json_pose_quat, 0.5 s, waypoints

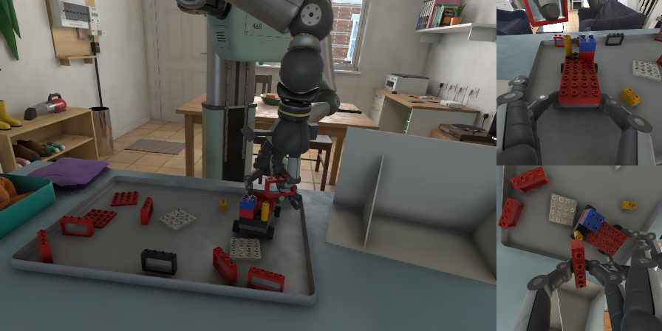R 563 -263 144, -12 3 -99, -97 23 12, 0, tips 0 -10 144, 23 87 141, 0 4 146, -23 81 144. L 450 -214 49, 60 -67 -43, -76 -64 -7, 58, tips 0 40 145, 23 -82 144, 0 -36 146, -23 -84 143. Base. Camera 984 -638 410, -76 52 -38, 54 84 6
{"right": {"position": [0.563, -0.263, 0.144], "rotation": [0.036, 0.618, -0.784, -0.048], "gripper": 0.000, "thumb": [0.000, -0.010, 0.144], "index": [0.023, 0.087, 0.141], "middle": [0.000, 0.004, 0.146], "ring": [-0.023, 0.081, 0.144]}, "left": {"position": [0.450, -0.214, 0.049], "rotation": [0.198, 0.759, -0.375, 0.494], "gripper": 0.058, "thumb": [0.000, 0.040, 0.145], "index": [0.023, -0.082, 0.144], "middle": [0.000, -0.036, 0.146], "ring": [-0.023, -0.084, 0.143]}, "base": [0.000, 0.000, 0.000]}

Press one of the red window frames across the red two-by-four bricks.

{"right": {"position": [0.527, -0.246, 0.135], "rotation": [0.046, 0.791, -0.608, -0.039], "thumb": [0.000, 0.002, 0.139], "index": [0.023, 0.088, 0.141], "middle": [0.000, -0.014, 0.136], "ring": [-0.023, 0.080, 0.145]}, "left": {"position": [0.450, -0.214, 0.048], "rotation": [0.198, 0.760, -0.376, 0.493], "gripper": 0.044, "thumb": [0.000, 0.028, 0.144], "middle": [0.000, -0.020, 0.143], "ring": [-0.023, -0.088, 0.139]}}
